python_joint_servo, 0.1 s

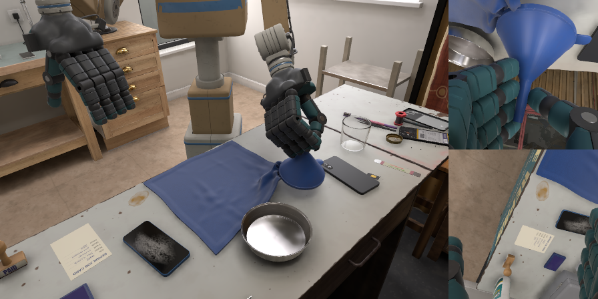R joints 68 11 51 16 -110 -57, 712 -164 276, 9 1 -100, 34 94 4, 156, tips 0 -96 181, 43 93 184, 14 93 184, -14 93 184, -43 93 184. L joints 22 9 97 -13 -78 -45, 668 335 146, 64 31 -70, -57 80 -17, 8, tips 0 19 179, 43 -15 183, 14 -15 183, -14 -15 183, -43 -15 183. Torso joints 656. Camera 1304 229 550, -82 -12 -55, -10 99 -6
right.servo_j([1.185, 0.189, 0.886, 0.274, -1.925, -0.997])
right.gripper.move(0.156)
right.move_thumb(0.000, -0.096, 0.181)
right.move_index(0.043, 0.093, 0.184)
right.move_middle(0.014, 0.093, 0.184)
right.move_ring(-0.014, 0.093, 0.184)
right.move_little(-0.043, 0.093, 0.184)
left.servo_j([0.379, 0.165, 1.686, -0.223, -1.355, -0.794])
left.gripper.move(0.008)
left.move_thumb(0.000, 0.019, 0.179)
left.move_index(0.043, -0.015, 0.183)
left.move_middle(0.014, -0.015, 0.183)
left.move_ring(-0.014, -0.015, 0.183)
left.move_little(-0.043, -0.015, 0.183)
torso.move(0.656)

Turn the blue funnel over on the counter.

left.gripper.move(0.000)
left.move_thumb(0.000, 0.004, 0.173)
left.move_index(0.043, -0.008, 0.180)
left.move_middle(0.014, -0.008, 0.180)
left.move_ring(-0.014, -0.008, 0.180)
left.move_little(-0.043, -0.008, 0.180)
